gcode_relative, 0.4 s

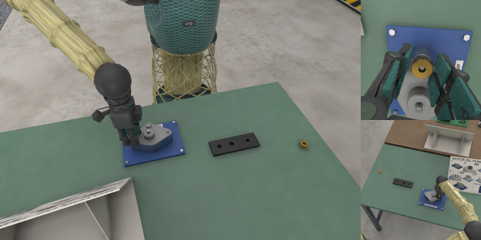R 745 -259 81, 1 0 -100, -99 10 -1, 34. Camera 1170 -133 664, -63 5 -78, 11 99 -2

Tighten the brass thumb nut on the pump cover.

G91 G1 X0.5 Y-0.7 Z13.7 A-0.7 B-0.1 C25.6 S38.4
